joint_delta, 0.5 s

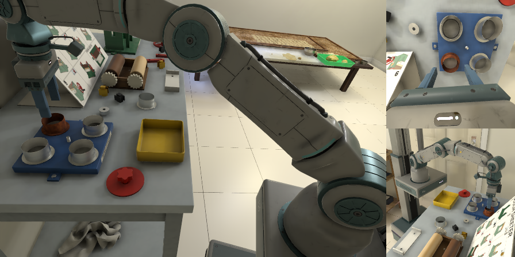R joints 12 55 14 42 -11 84 -25, 738 -79 97, -1 1 -100, -38 92 1, 68. Torso joints 403. Base. Camera 323 329 438, 10 -79 -61, -97 -22 11

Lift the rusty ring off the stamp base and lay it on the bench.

R498515497487500496505500 B500500500
